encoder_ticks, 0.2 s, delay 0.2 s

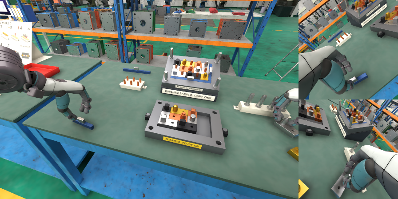R joints 137 69 -104 97 110 -52 -29, 769 -376 43, 0 0 -100, 65 76 0, 19, tips 21 38 153, 33 77 155, 9 77 155. L joints 136 96 -96 137 71 -62 36, 552 393 67, 0 0 -100, -99 16 0, 27, tips 21 -34 153, 34 -82 155, 9 -82 154. Torso joints 283. Base. Camera 260 25 425, 76 23 -61, 29 -96 0
3606,2831,859,3146,3303,1460,1720,19,21,38,153,33,77,155,9,77,155,3592,3144,955,3602,2859,1343,2458,27,21,-34,153,34,-82,155,9,-82,154,283,0,0,2048

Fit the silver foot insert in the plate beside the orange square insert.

3602,2832,860,3147,3301,1464,1719,12,21,37,153,34,69,155,9,69,155,3592,3145,955,3602,2859,1343,2458,28,21,-34,153,34,-82,155,9,-82,154,283,0,0,2048
